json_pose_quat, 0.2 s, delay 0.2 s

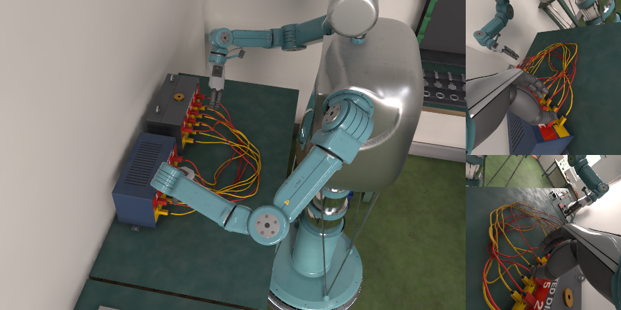R 460 -162 943, 16 3 -99, -15 99 1, 43, tips 15 18 124, 24 75 125, 6 76 125. L 468 270 939, 22 -3 -98, 19 98 1, 42, tips 15 -18 125, 24 -76 125, 6 -76 125. Base. Camera 181 1093 2048, 11 -67 -73, -98 -19 3
{"right": {"position": [0.460, -0.162, 0.943], "rotation": [0.080, -0.076, 0.994, 0.010], "gripper": 0.043, "thumb": [0.015, 0.018, 0.124], "index": [0.024, 0.075, 0.125], "middle": [0.006, 0.076, 0.125]}, "left": {"position": [0.468, 0.270, 0.939], "rotation": [0.109, 0.097, 0.989, -0.004], "gripper": 0.042, "thumb": [0.015, -0.018, 0.125], "index": [0.024, -0.076, 0.125], "middle": [0.006, -0.076, 0.125]}, "base": [0.000, 0.000, 0.000]}

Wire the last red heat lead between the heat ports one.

{"right": {"position": [0.398, -0.231, 0.966], "rotation": [0.077, -0.078, 0.994, 0.011], "gripper": 0.045, "thumb": [0.015, 0.016, 0.124], "index": [0.024, 0.076, 0.125], "middle": [0.006, 0.077, 0.125]}, "left": {"position": [0.400, 0.284, 0.965], "rotation": [0.107, 0.097, 0.989, -0.006], "gripper": 0.045, "thumb": [0.015, -0.017, 0.124], "index": [0.024, -0.077, 0.125], "middle": [0.006, -0.077, 0.125]}}
